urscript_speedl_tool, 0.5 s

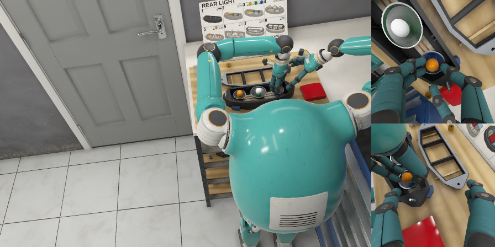R 332 1130 1098, -65 74 19, 27 -1 96, 126, tips 0 -75 145, 12 74 147, -12 74 147. L 272 1145 1048, 0 100 -2, 59 2 81, 28, tips 0 23 146, 12 -22 146, -12 -22 147. Base. Camera 2099, -10 79 61, 99 12 0

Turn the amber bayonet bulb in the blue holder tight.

speedl(in_tool([0.000, 0.000, 0.000, 0.00, 0.00, 0.00]), a=5) # right
rq_move(1) # right
set_thumb([0.000, 0.000, 0.000]) # right
set_index([0.000, 0.000, 0.000]) # right
set_middle([0.000, 0.000, 0.000]) # right
speedl(in_tool([0.001, 0.001, 0.002, -0.01, 0.00, -0.04]), a=5) # left
rq_move(211) # left
set_thumb([0.000, -0.008, -0.001]) # left
set_index([0.000, 0.010, 0.002]) # left
set_middle([0.000, 0.007, 0.000]) # left
set_base([0.000, 0.000, 0.000])
